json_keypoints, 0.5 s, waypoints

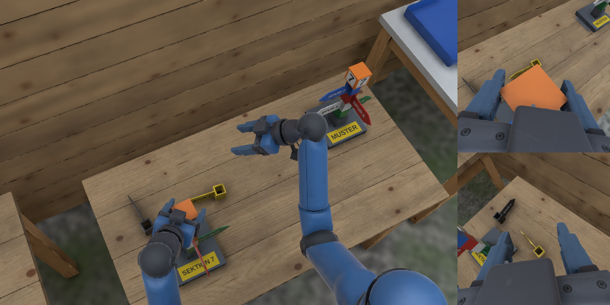R 629 -205 394, 49 59 -64, 77 -64 0, 62. L 518 5 365, 56 -54 -63, -70 -72 0, 75. Base. Camera 129 127 1504, 39 -23 -89, -45 -89 4
{"right": {"points": [569.8, -275.7, 471.4, 597.5, -179.0, 394.3, 660.3, -231.5, 394.5]}, "left": {"points": [450.9, 70.0, 440.4, 484.4, -29.1, 364.6, 550.8, 39.4, 364.5]}, "base": [0.0, 0.0, 0.000]}

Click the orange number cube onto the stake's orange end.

{"right": {"points": [570.3, -275.4, 471.4, 598.0, -178.7, 394.2, 660.8, -231.2, 394.4]}, "left": {"points": [443.2, 67.7, 434.1, 479.1, -28.3, 358.3, 539.3, 32.7, 358.1]}}
